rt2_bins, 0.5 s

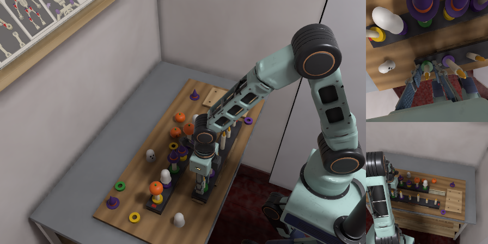R 371 174 74, 0 0 -100, 13 -99 0, 34. Base. Camera 90 715 1035, 38 -57 -73, -84 -54 -1

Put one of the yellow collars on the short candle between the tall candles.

0 128 128 125 128 128 127 171 128 128 128
